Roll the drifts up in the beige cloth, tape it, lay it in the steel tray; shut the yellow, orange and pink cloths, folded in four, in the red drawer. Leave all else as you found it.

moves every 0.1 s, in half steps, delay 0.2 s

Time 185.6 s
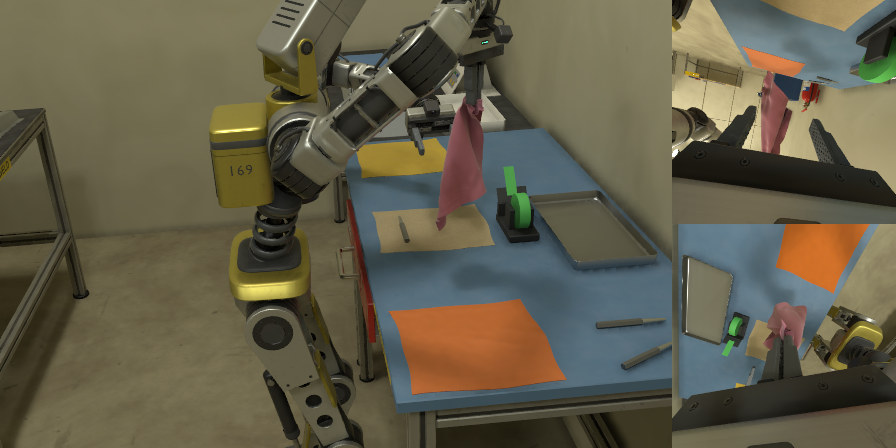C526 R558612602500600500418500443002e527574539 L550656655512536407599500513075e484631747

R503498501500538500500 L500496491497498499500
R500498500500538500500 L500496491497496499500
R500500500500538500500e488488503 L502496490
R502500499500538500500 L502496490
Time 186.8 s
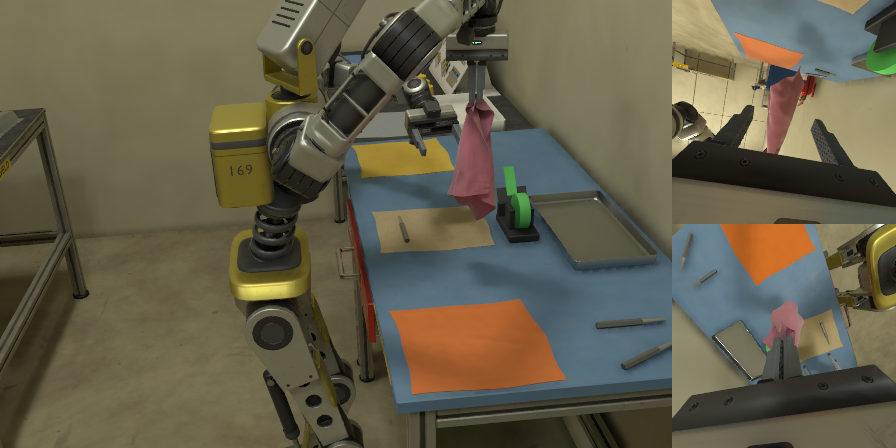C526 R559612602500600500402500522002e522569541 L551654649518531407598500519081e485632747

R502498499500538500500e487490506 L500496491
R502498499500538500500 L500496491497498499500
R501500502500538500500 L502496490497496499500
R503500501500538500500e504502498 L502498490497496499503
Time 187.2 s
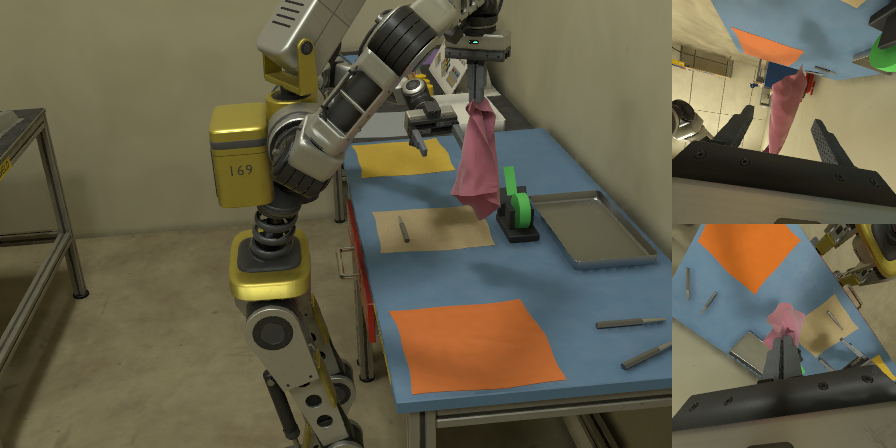C526 R560612602500600500415500552002e520566542 L551653647520530407598500521081e486633746

R502500499500538500500 L502496490
R502500499500538500500 L502496490500498500500
R500498500500538500500 L502496490498498501500
R502498499500538500500e506506499 L500498491497498499500
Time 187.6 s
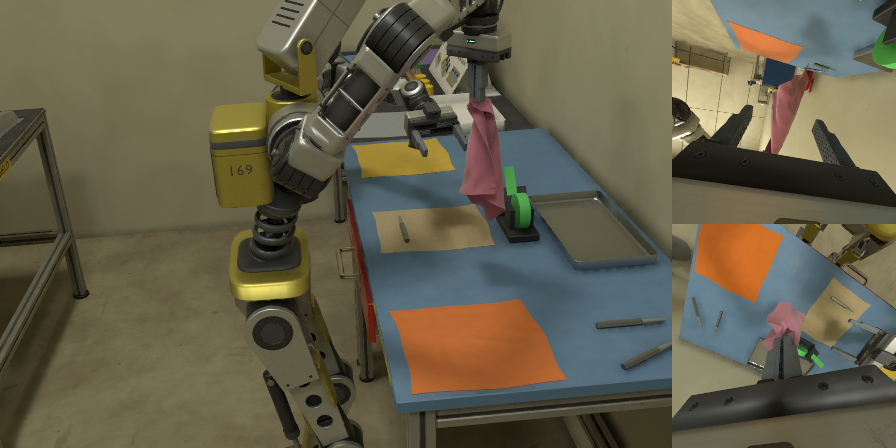C526 R560612602500600500433500574002e520566543 L551652645522529407597499523084e487633746

R503500501500540500500 L500498491497496499500
R502500499500540500500 L502496490
R500498500500538500500 L500496491498498501500
R500498500500538500500e506504499 L500496491497498499503
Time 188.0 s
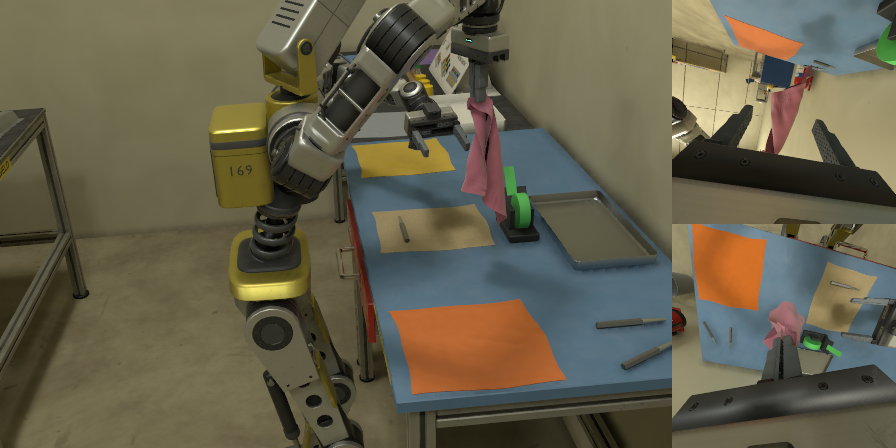C526 R560612602500600500457500590002e520566543 L552652643524527407597500525084e488633746

R503500501500538500500 L502498490497498499500
R504500500500538500500 L502498490
R502500499500538500500 L500496491498496501500
R500500500500538500500e505504497 L500494491
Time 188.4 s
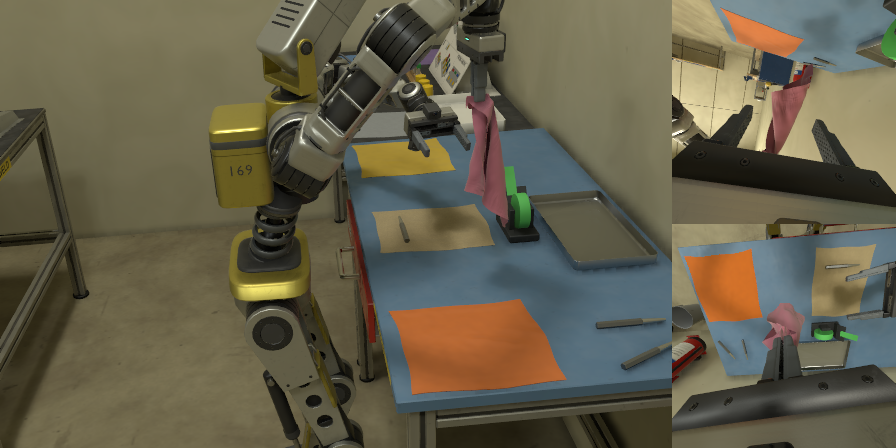C526 R561612602500600500484500599002e520566543 L552651641525526407597500526084e490634745

R500500500500538500500 L502496490497498499500
R504500498500540500500 L502496490497498499500
R503498501500540500500 L500496491
R501498502500538500500e506504499 L500496491499498498500
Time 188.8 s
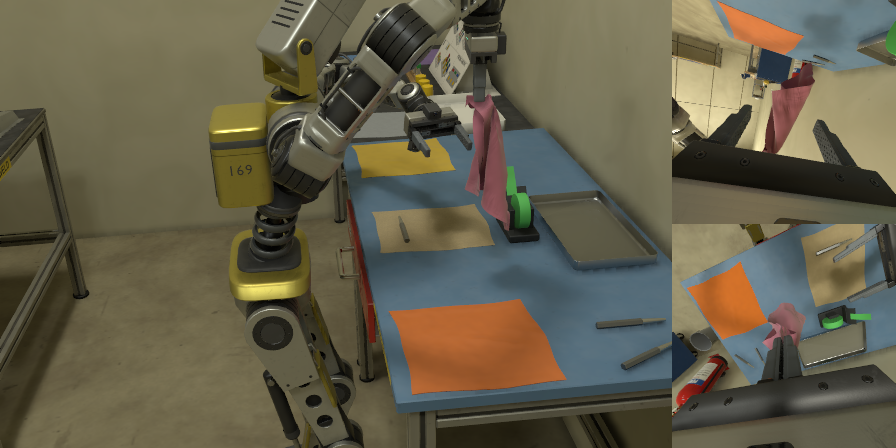C526 R561612602500600500513500599002e520566543 L552650639527524407596500528087e491634745

R502500499500538500500 L502498490497496499500
R504500498500538500500 L504496489498496501503
R501500502500538500500 L502496490498498501500
R501500502500538500500 L500496491497498499500
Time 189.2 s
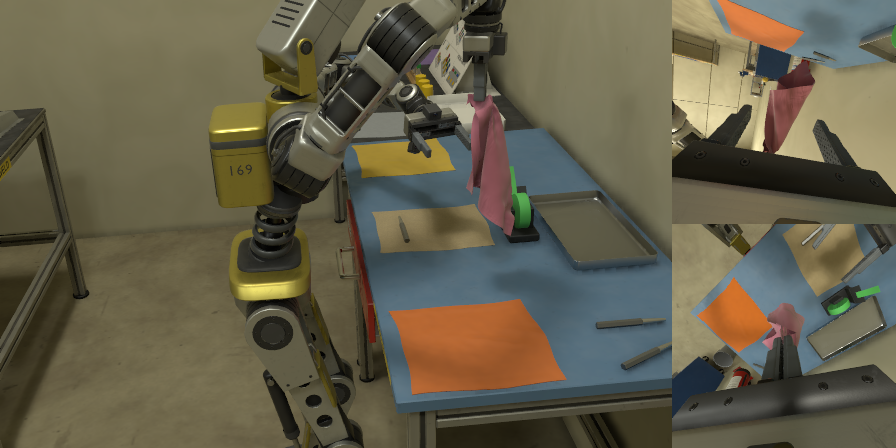C526 R562611602500600500541500591002e521566543 L552649637529523407595500530087e492633745

R502500499500536500500e501500502 L500498491
R502498499500532500500e505506497 L501496493499498498500
R502500499500524500500 L500498496
R500500500500518500500e505506497 L500500496498498501500
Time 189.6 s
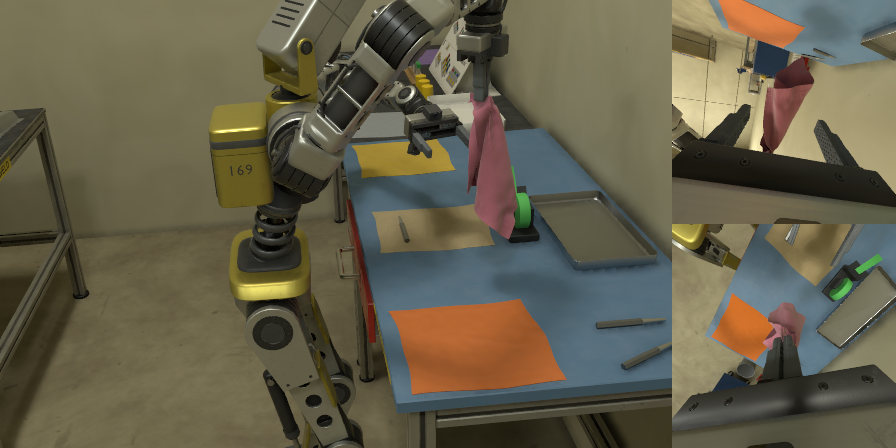C526 R562611602500600500564500577002e521566544 L553649635531521407595500532090e494633744

hold
hold
hold
hold
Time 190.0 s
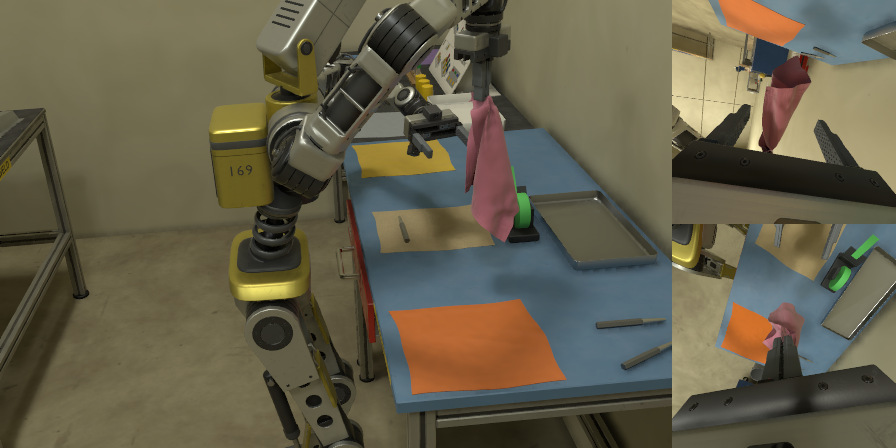C526 R562611602500600500572500570002e521567543 L553648634532521407595501533090e494633744

hold
hold
hold
hold
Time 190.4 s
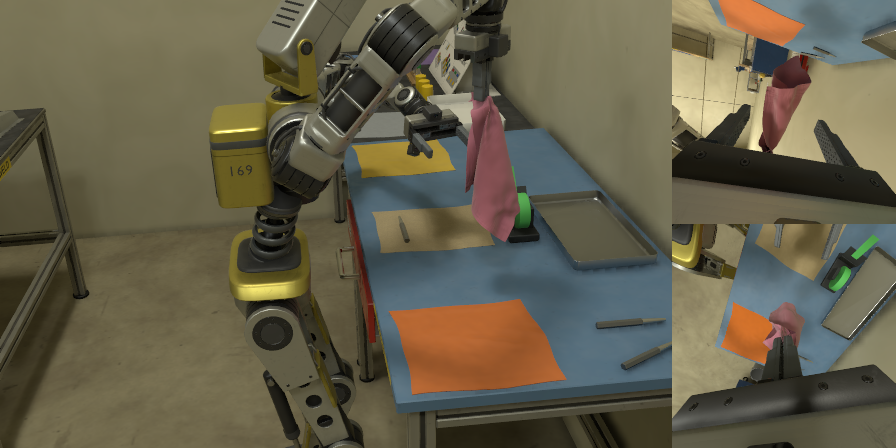C526 R562611602500600500572500570002e521567543 L553648634532521407595500533090e494633744

hold
hold
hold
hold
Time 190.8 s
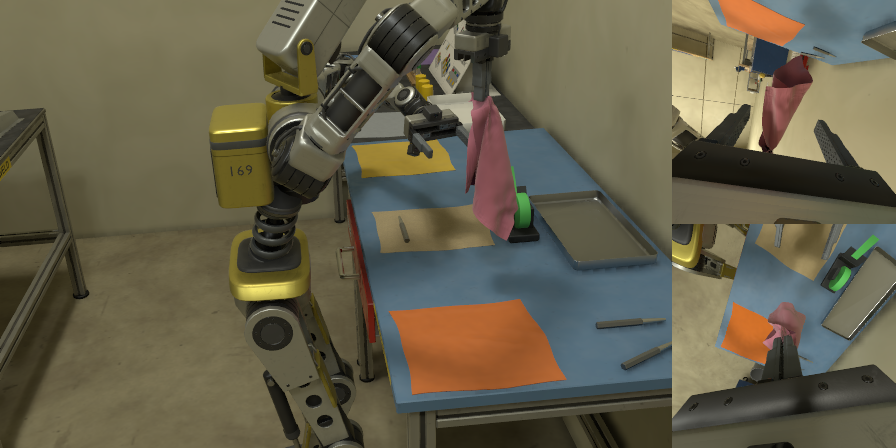C526 R562611602500600500572500570002e521567543 L553648634532521407595500533090e494633744

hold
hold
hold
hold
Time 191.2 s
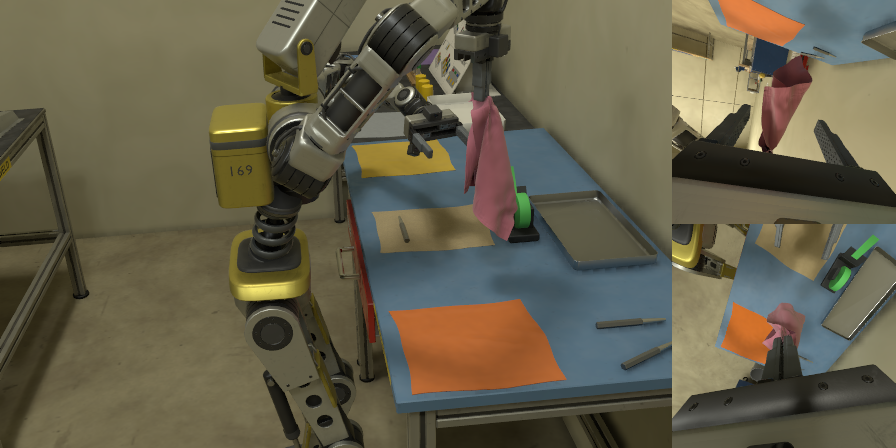C526 R562611602500600500572500570002e521567543 L553648634532521407595500533090e494633744

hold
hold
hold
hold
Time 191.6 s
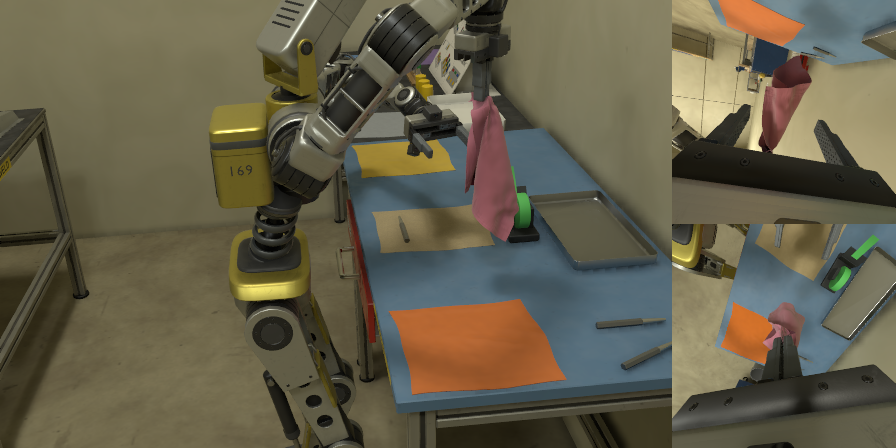C526 R562611602500600500572500570002e521567543 L553648634532521407595500533090e494633744

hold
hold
L500502487500496500500
L501502473500492500495e532462489
Re499500498 L501502464497492499500e546438485
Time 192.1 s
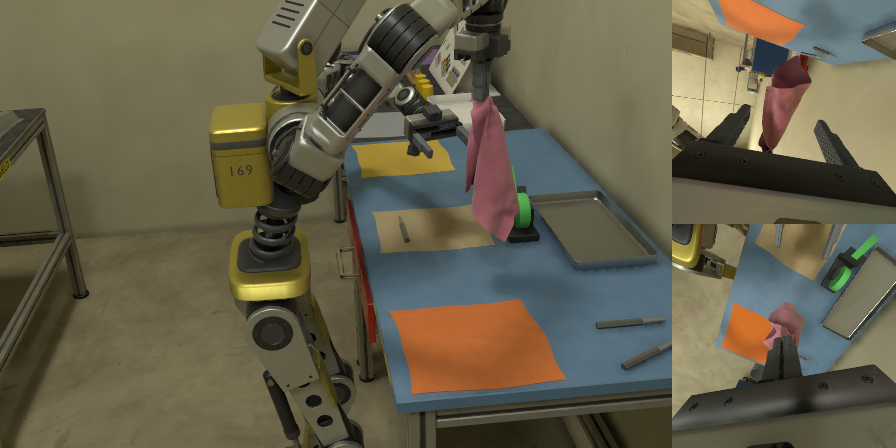C526 R562611602500600500572500570002e521567543 L553649634532521408594500533090e495633744

Re499500498 L499502470497492499500e546420481
L499504474500492500500e546416472
L498502472499492498497e550414461
L503506463500486500500e562416444
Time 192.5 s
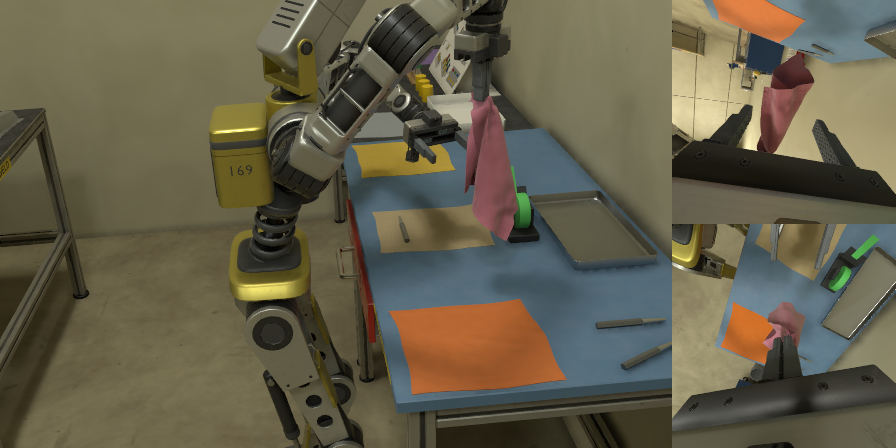C526 R562611602500600500572500570002e521567543 L553649627538519409592500539085e505617739

L505508454500484500497e572428427
L505510449499482498500e575448419
L505510449499484498500e568468419
L512510450500490500500e556486427
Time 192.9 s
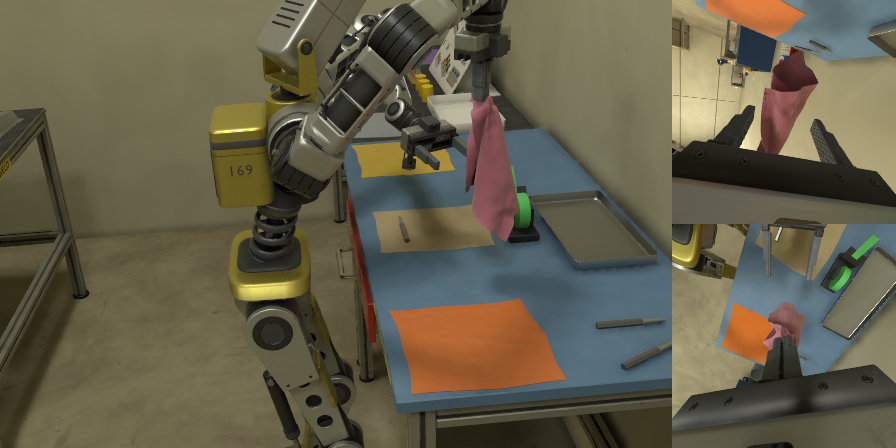C526 R562611602500600500572500570002e521567543 L553650618546518413588500547079e519603725

L522508452e544498438
L524508458e534504449
L521506464497500499500e527506459
L516506473e520506471
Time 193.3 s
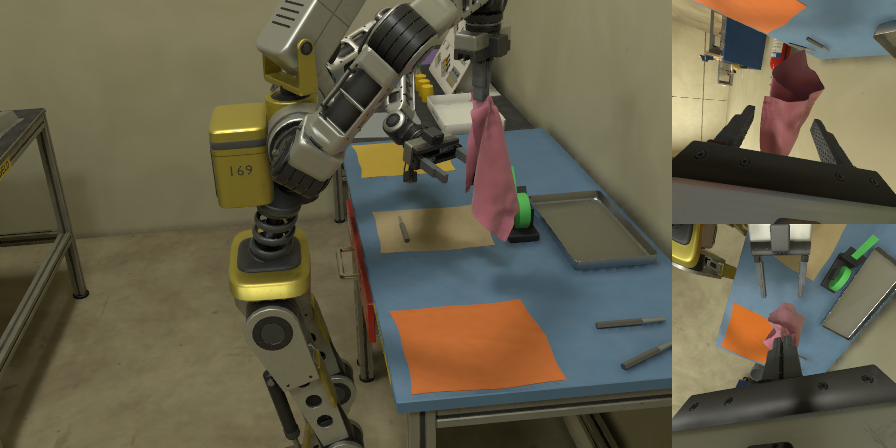C526 R562611602500600500572500570002e521567543 L557652608552518416585500553079e530601712

L513504481500500500500e512504479
L507502490e506502489
hold
hold
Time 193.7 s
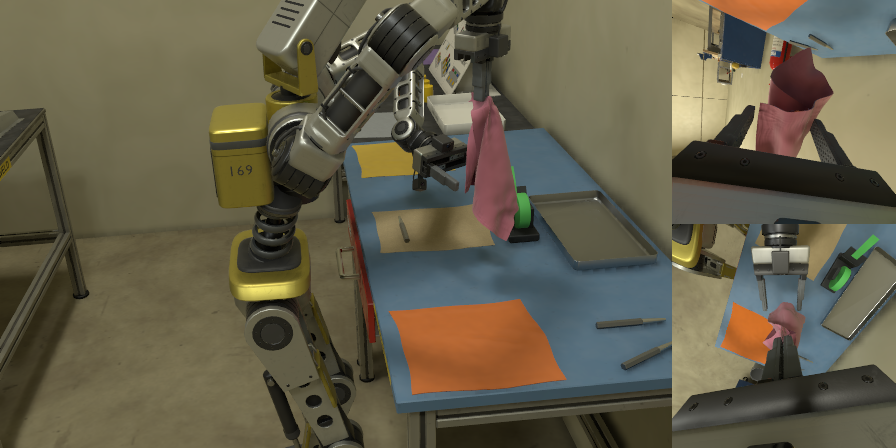C526 R562611602500600500572500570002e521567543 L560653603552517416585500553079e532602707

hold
L500500500500500500489
hold
hold
hold
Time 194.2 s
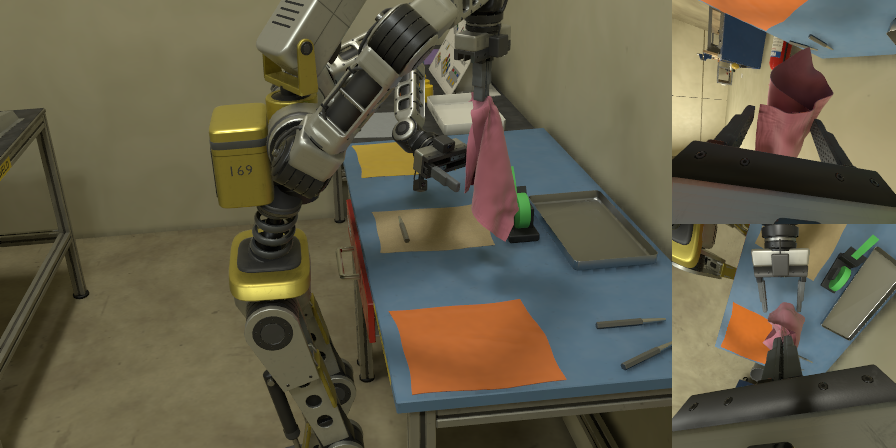C526 R562611602500600500572500570002e521567543 L560653602552517416585500553068e533602707

L502500499500500500490
L501500497
hold
hold
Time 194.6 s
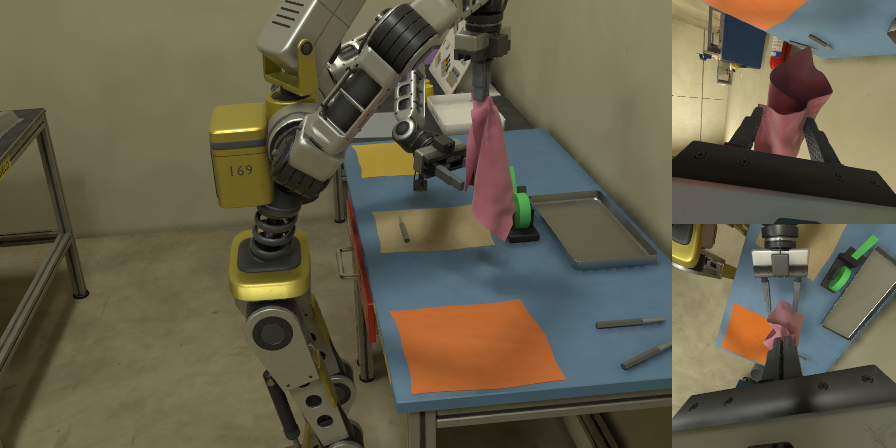C526 R562611602500600500572500570002e521567543 L560653602552517416585500553058e533602707

L500500500500500500490
hold
L499500498500500500490
hold
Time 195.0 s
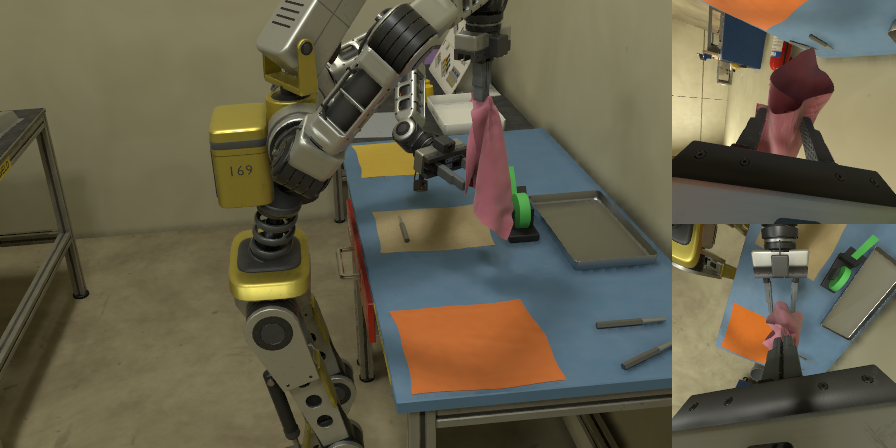C526 R562611602500600500572500570002e521567543 L560653602552517416585500553048e533602706

hold
L500500500500500500490
L499500498
hold
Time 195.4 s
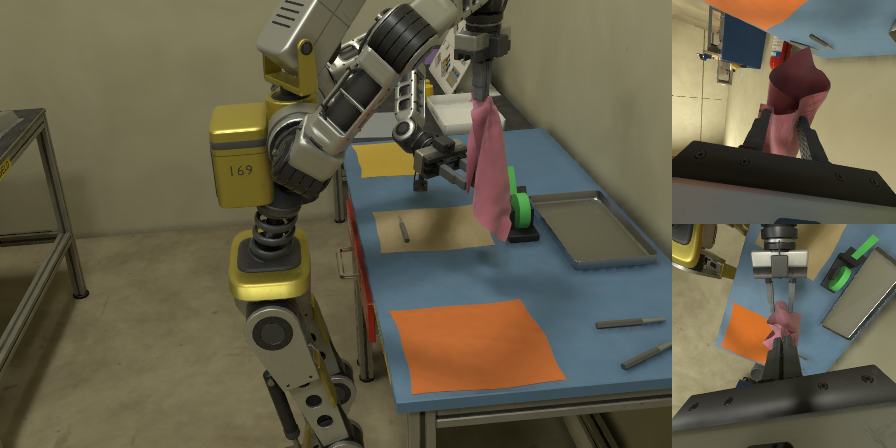C526 R562611602500600500572500570002e521567543 L560653602552517416585500553028e533602706

hold
L502500499500500500491
hold
hold
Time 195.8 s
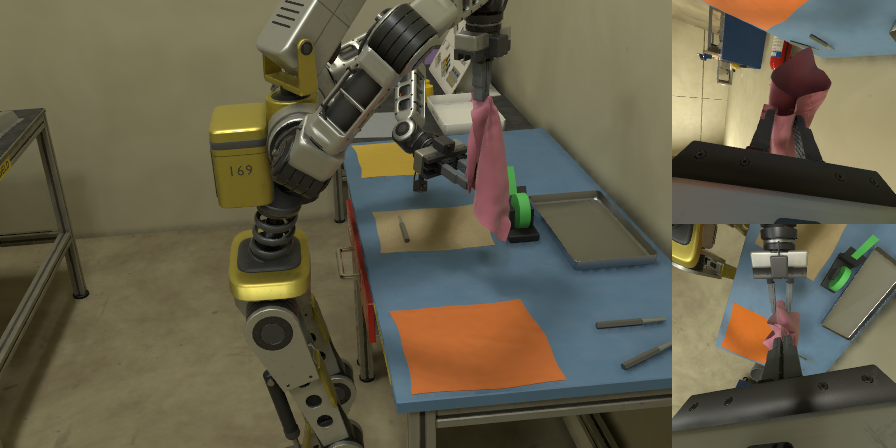C526 R562611602500600500572500570002e521567543 L560653601552517416585500553019e533602706

L499502498
hold
L500500500
hold
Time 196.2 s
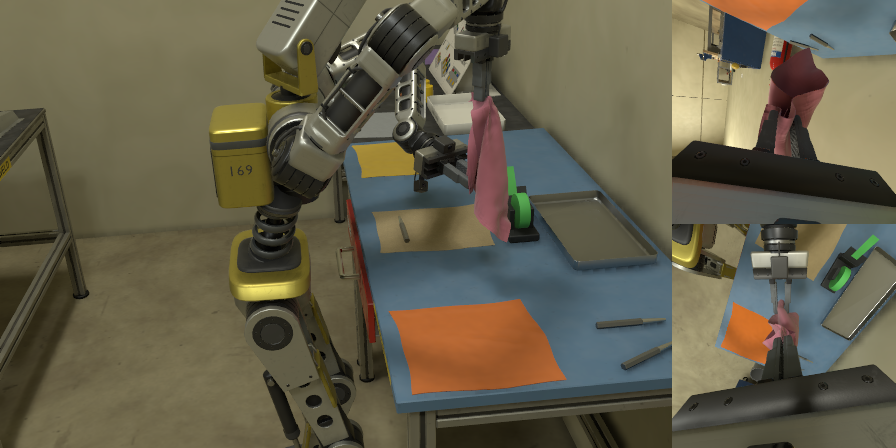C526 R562611602500600500572500570002e521567543 L560654601552517416585500553019e533602706

hold
hold
hold
hold
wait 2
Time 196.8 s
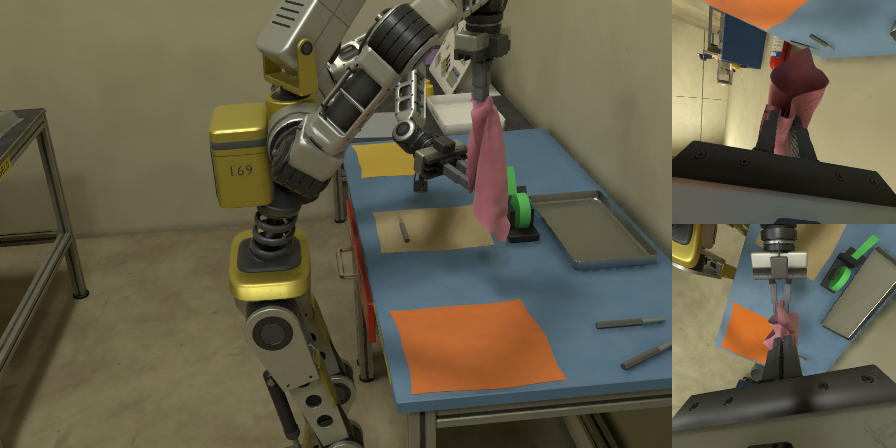C526 R562611602500600500572500570002e521567543 L560653601552517416585500553019e533602706

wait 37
L500500500500500500491
hold
L499500498500500500497
hold
hold
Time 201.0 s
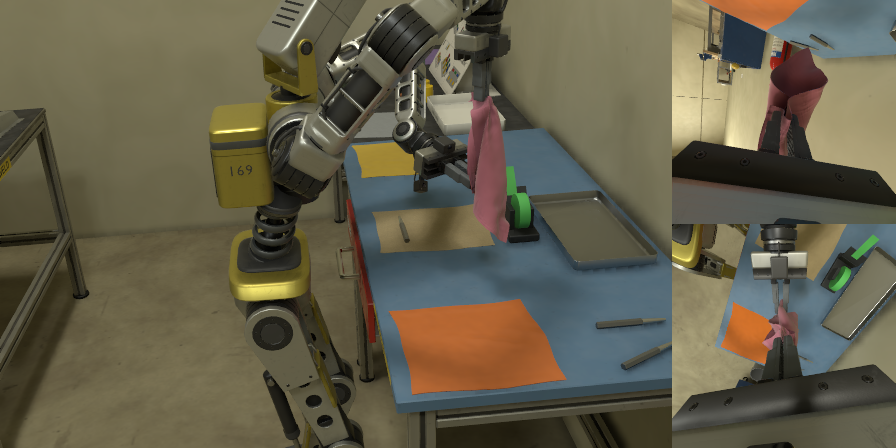C526 R562611602500600500572500570002e521567543 L560653601552517416585500553011e533602706

hold
hold
L499500498
hold
hold
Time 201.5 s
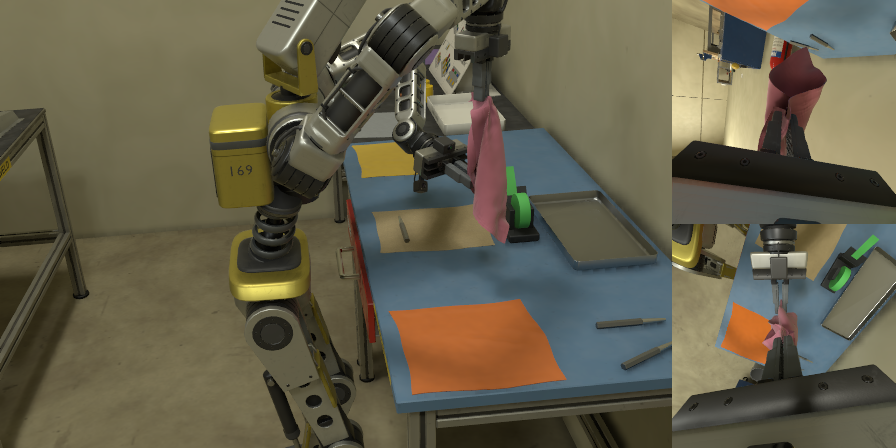C526 R562611602500600500572500570002e521567543 L560653601552517416585500553009e533602705

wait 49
R501500497500492500500 L500500504503502501500
R500502496500484500500 L502500508506504504500
R501504493500476500500 L501498513509506505500
R500504491499470498500 L502498514511506506500
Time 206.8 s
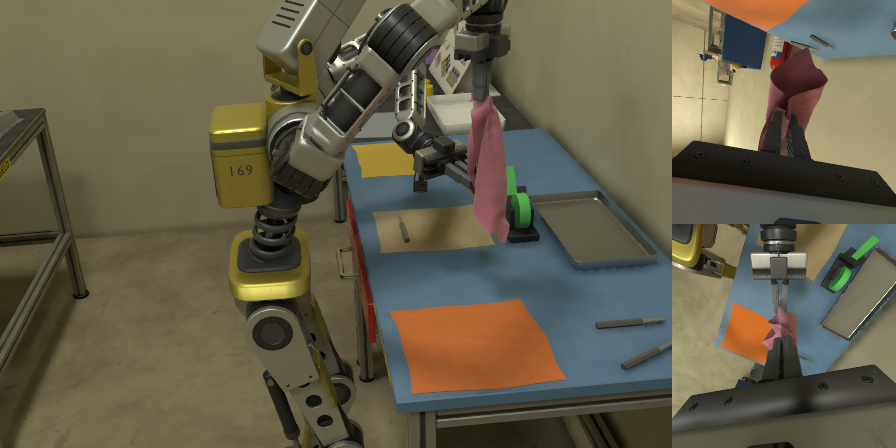C526 R562611602500600500569500573002e522568543 L560653601551519416585500552009e532600706

R500504491500468500500 L500498515511506506500
R500504491500468500500 L500498515511508506500
R502506490500466500500 L500498515511508506500
R500504491500466500500 L500498515512506507500
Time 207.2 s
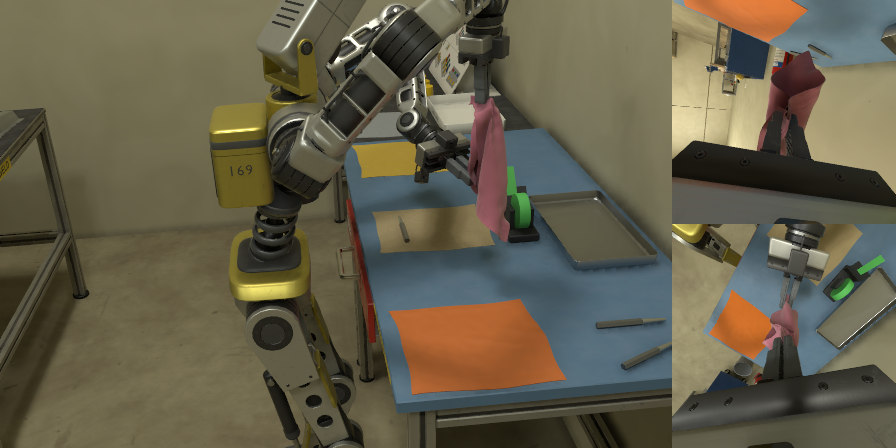C526 R562612600500600500551500586002e523570540 L560653604546527416588500548009e528595709

R500504491500466500500 L500500515512506507500
R500504491500468500500e503506492 L501498517513508505500
R500506491498468501500e503506492 L501498517513508505500
R500504491500468500500e505508491 L500498515511508506500
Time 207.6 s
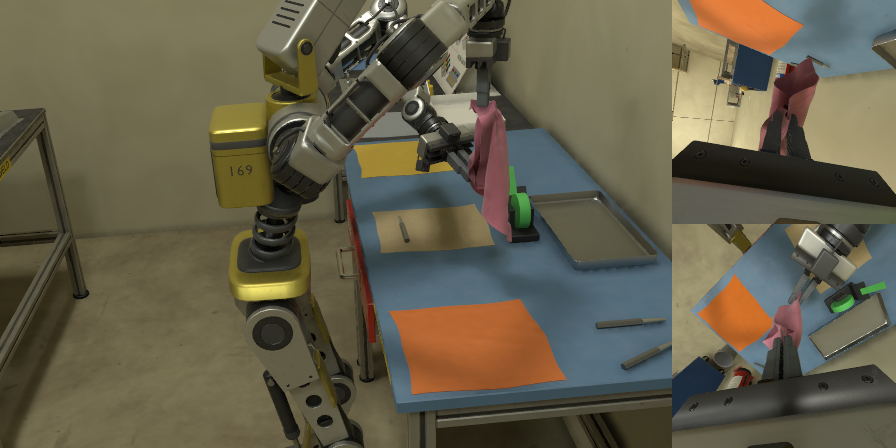C526 R562613598500600500528500596002e525572538 L560653608540537416590500543009e524591712

R502506490500466500500e506510489 L500498515511508506500
R501508488500466500500e506510489 L500496515514506507500
R500510487500468500500 L502496514516506506500
R502512486500468500500 L499496512516506506500
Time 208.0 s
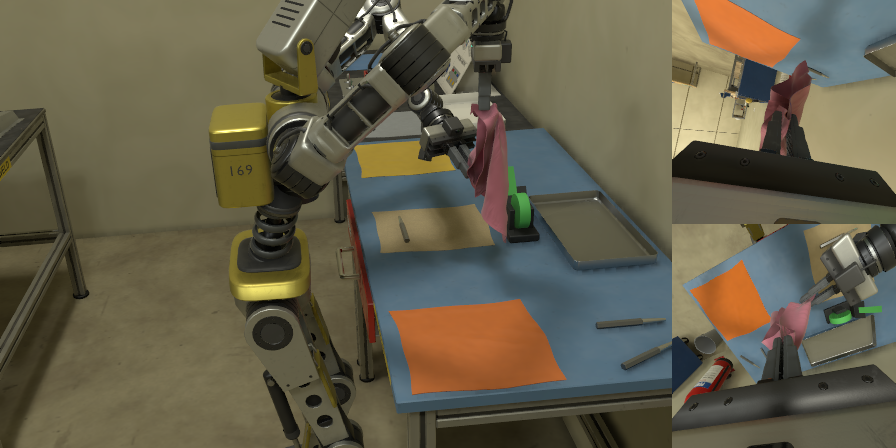C526 R562614596500600500507500600002e525574536 L560652611534545417592500538009e522589713

R502514486500466500500 L501496513518506505500
R502514486500466500500 L501494513518506505500e489482494
R501512484500468500500 L500494513518506505500
R501512484500468500500 L502494514518506505500
